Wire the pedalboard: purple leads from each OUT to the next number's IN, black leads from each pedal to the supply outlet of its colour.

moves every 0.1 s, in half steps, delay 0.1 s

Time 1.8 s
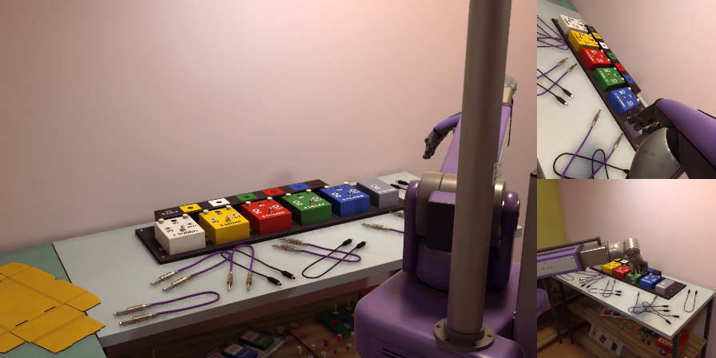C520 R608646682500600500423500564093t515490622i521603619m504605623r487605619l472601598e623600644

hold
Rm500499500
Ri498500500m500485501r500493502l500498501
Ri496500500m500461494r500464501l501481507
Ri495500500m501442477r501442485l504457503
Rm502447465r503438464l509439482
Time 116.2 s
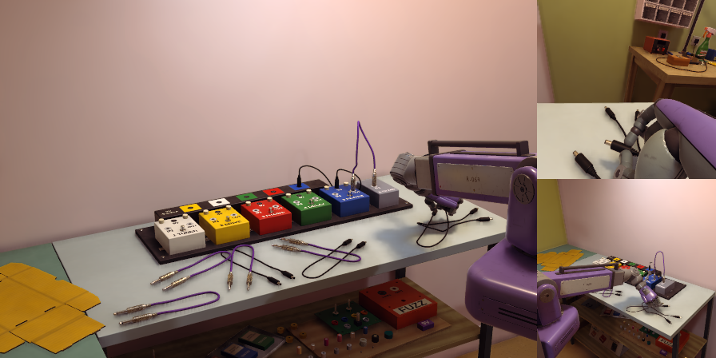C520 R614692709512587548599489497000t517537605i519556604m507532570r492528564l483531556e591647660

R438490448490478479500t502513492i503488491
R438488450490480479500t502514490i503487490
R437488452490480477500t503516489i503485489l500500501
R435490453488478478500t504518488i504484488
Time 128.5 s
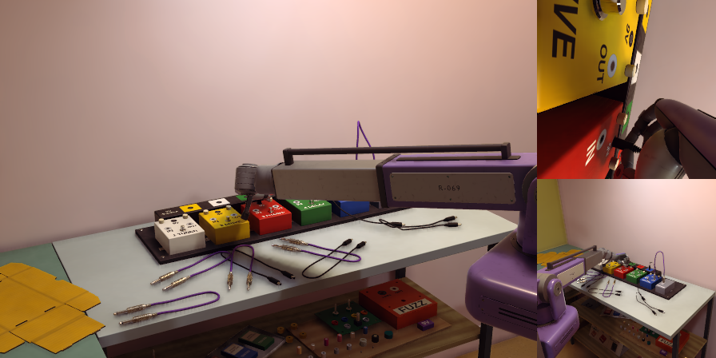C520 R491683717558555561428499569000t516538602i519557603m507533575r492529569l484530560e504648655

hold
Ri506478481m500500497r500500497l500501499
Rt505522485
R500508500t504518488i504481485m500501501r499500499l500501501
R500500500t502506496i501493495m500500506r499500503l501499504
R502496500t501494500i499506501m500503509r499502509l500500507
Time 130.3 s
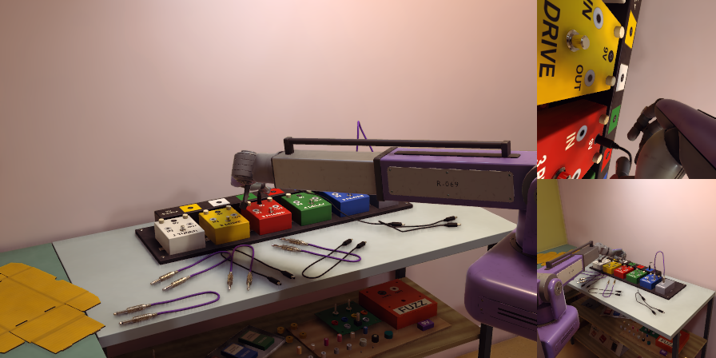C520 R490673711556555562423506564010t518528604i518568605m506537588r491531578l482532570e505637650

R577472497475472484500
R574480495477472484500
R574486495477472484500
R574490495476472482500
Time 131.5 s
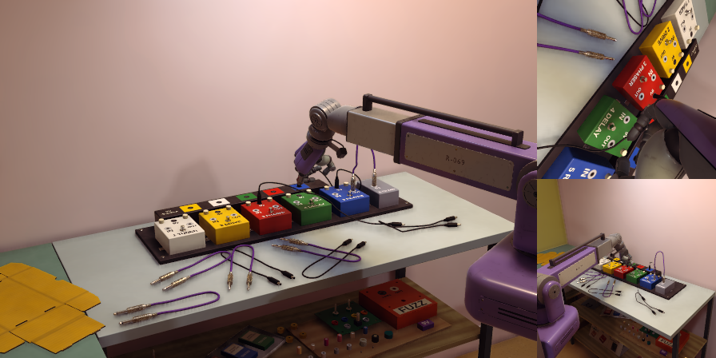C520 R532666707541569560415553497010t518528604i518568605m506536587r491531578l482532570e551615662

R575504497474474482500
R575506497476474482500
R575508497476472482500
R577510497479470483500
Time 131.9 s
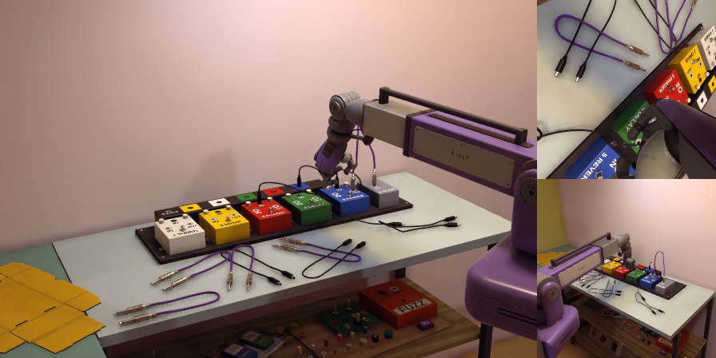C520 R547667706538574555425560472010t518528604i518568605m506536587r491531578l482532570e561613669

R581514496479470483500
R582518494481470483500
R580520494480470481500
R576522495480470481500
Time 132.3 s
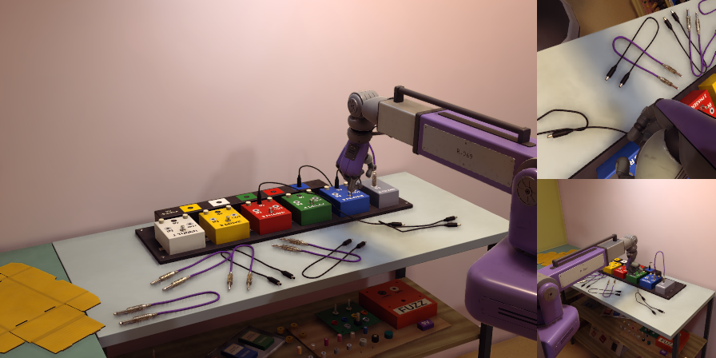C520 R562670705535578553440561448010t518528604i518568605m506536587r491531578l482532570e571614674

R573524497478470480500
R567524498476474480500
R559522500474476478500
R557522498472478479500
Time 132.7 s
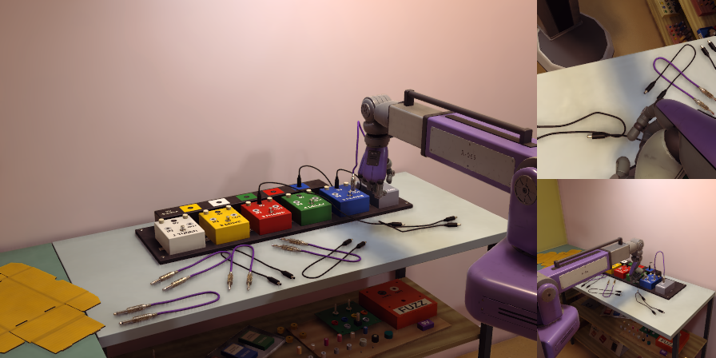C520 R578675704534581547463557427010t518528604i518568605m506536587r491531578l482532570e579619681

R557522498472478479500
R560524497474476480500
R562526497474474480500
R564528497474474480500
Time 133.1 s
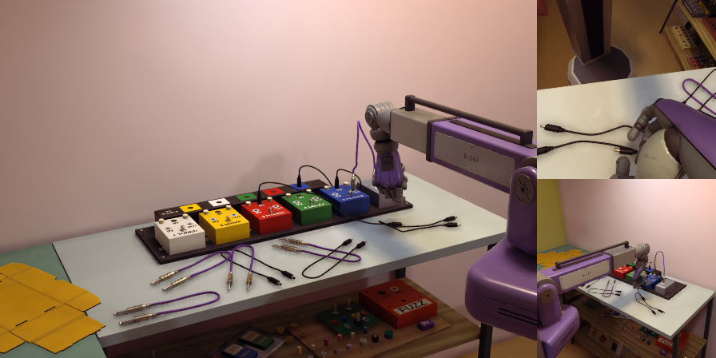C520 R590680703538584538484546413010t518528604i518568605m506536587r491531578l482532570e582626688

R566530496476472482500
R568530496476472482500
R568530496476472482500
R564530497476472482500
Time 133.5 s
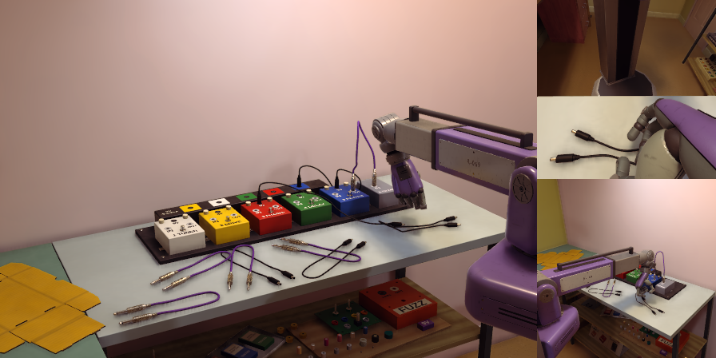C520 R601685703541586532504533406010t518528604i518568605m506536587r491531578l482532570e585632690

R564530497478472481500
R556526496481476483500
R546522498485480486500
R528514499490488492500
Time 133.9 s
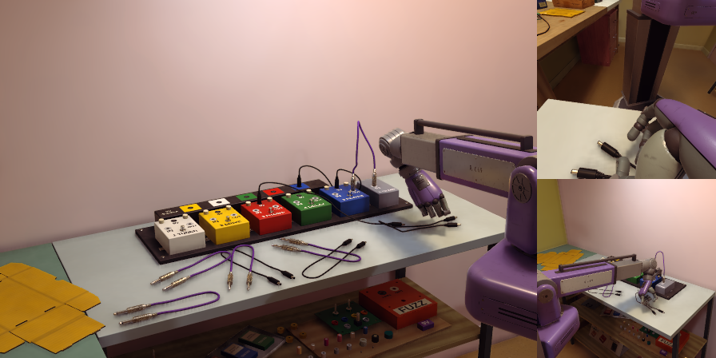C520 R614692702545585526525516405010t518528604i518568605m506536587r491531578l482532570e590642691

hold
hold
hold
hold
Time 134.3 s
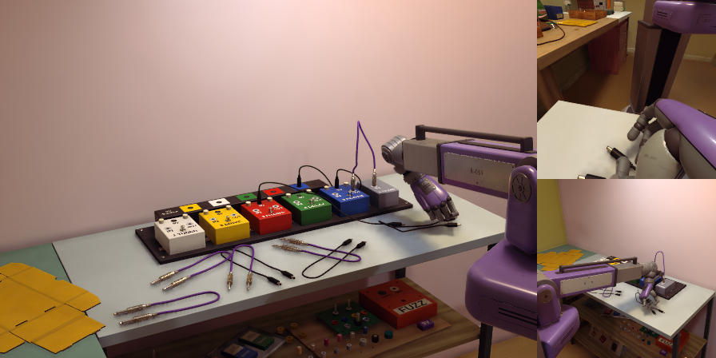C520 R618693702547585525531511405010t518528604i518568605m506536587r491531578l482532570e591645691

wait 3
R500516500493500497500
R504530501489500496500
R505536503489500496500
R507532503491500497500
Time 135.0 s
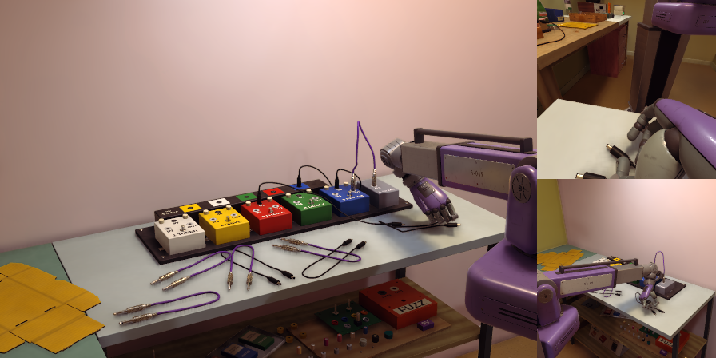C520 R618696702549585522531507405010t518528604i518568605m506536587r491531578l482532570e590649693

R506530501
R504524501496500499500
R502514500
hold
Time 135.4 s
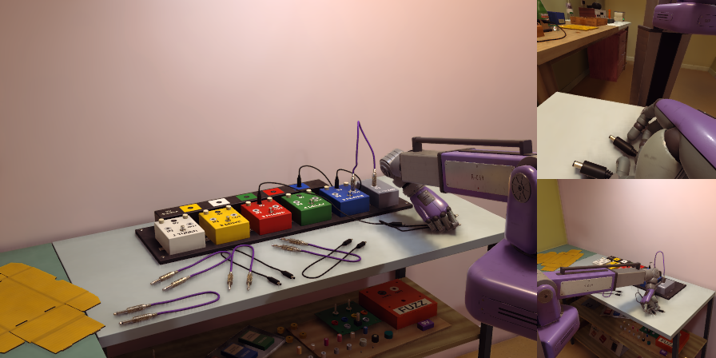C520 R619702702550585518531501405009t518528604i518567604m506536587r491531578l482532570e590655696

Rt499503501i500497501
Rt499505501i500496501
hold
R502506502t499504500i500496500
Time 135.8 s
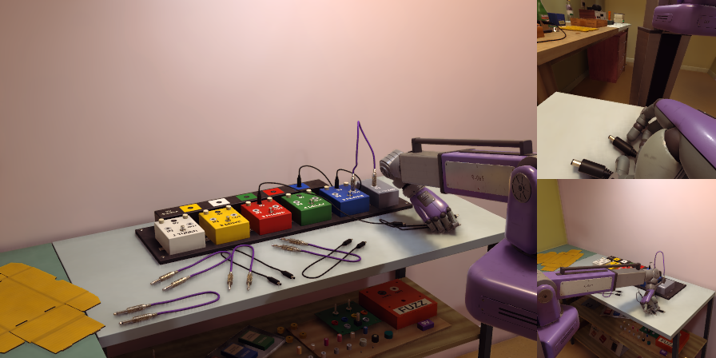C520 R619703702550585517531501405006t518530604i518564604m506536587r491531578l482532570e590655696

Ri500496500
Ri500496500
Rt499503500i501496500
Rt499504500i501496500
